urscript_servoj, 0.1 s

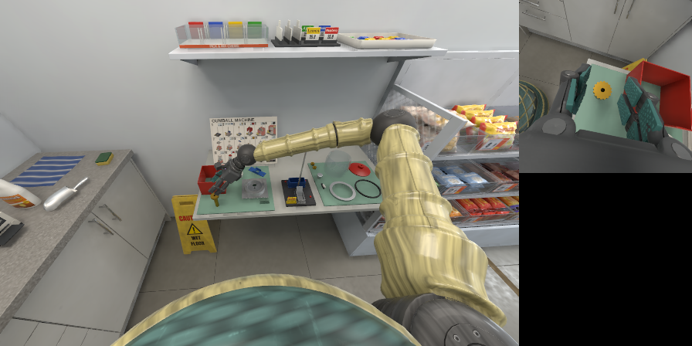R joints 96 39 67 111 101 30 -18, 698 47 167, 11 66 -74, 99 -17 0, 54. Torso joints 774. Base. Head -14 44. Camera 130 -20 766, 70 -17 -70, -24 -97 0
servoj([1.6839, 0.6835, 1.1772, 1.9416, 1.7555, 0.5183, -0.3067])
rq_move(132)
set_torso([0.774])
set_base([0.000, 0.000, 0.0000])
set_head([-0.2421, 0.7682])

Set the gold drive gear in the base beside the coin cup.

servoj([1.6522, 0.6582, 1.1968, 1.9220, 1.7506, 0.4597, -0.3117])
set_base([0.000, 0.000, 0.0001])
